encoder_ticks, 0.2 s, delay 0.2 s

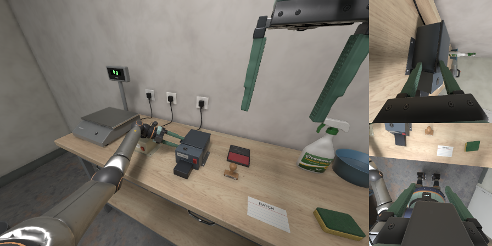R joints 152 2 -111 57 152 -111 56, 343 -13 436, 0 0 -100, 0 -100 0, 80. L joints 53 29 1 43 -101 87 12, 628 304 78, 44 -78 -44, 21 -39 90, 46. Torso joints 341. Camera 118 37 508, 80 37 -48, 42 -91 0
3780,2067,789,2702,3773,786,2683,80,2652,2374,2062,2540,895,3043,2185,46,341

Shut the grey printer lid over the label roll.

3775,2059,787,2686,3771,780,2678,80,2658,2374,2037,2540,865,3043,2214,40,339
